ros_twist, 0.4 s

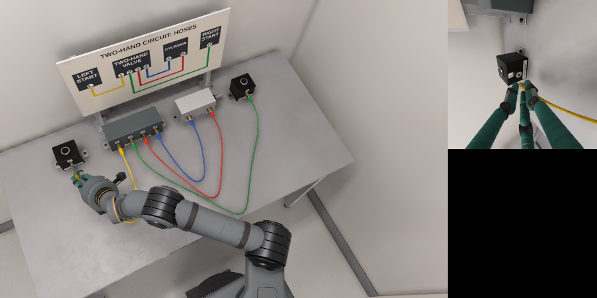R 709 322 78, 75 31 -59, -26 -67 -69, 17. Camera 175 185 1326, 30 -27 -91, -46 -88 11

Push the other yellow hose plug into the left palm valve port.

twist: {linear: {x: 0.040, y: 0.001, z: -0.045}, angular: {x: 0.04, y: 0.01, z: -0.17}}
gripper: {position: 0.000}
